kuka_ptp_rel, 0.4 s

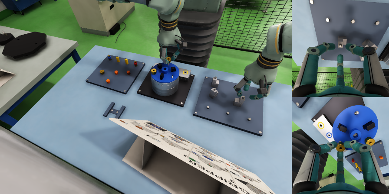R joints 103 15 -98 111 -109 98 -51, 406 -4 136, -1 0 -100, 42 -91 -1, 21, tips 0 -18 146, 17 10 146, -16 9 147. L joints 89 61 -91 110 -125 107 -42, 451 334 83, 0 0 -100, 54 -84 0, 31, tips 0 24 146, 21 -12 146, -20 -12 146. Torso joints 372. Base. Camera 937 171 590, -52 -32 -79, -41 91 -10

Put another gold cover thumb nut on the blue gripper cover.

R: PTP_REL {A1 -1.73, A2 0.05, A3 0.63, A4 0.26, A5 -1.91, A6 0.84, A7 13.40}
R: GRIP(5.6)
R: SET_index({index_x -0.1, index_y -0.9, index_z 0.0})
R: SET_middle({middle_x 0.8, middle_y -0.9, middle_z -0.7})
L: GRIP(31.6)
